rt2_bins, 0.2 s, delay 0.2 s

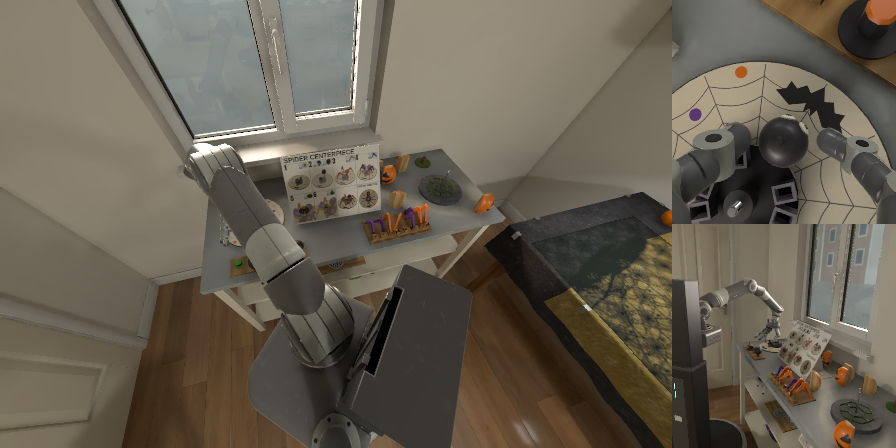R 563 -263 65, -54 3 -84, 21 97 -11, 52, tips 0 -38 175, 30 124 157, 0 37 178, -30 124 157. Base. Head -63 53. Camera -26 90 830, 27 -54 -80, -89 -45 0

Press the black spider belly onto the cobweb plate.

0 118 129 145 116 128 111 111 128 128 128 128 128 128 128 128 128 128 128 128 128 128 128 128 128
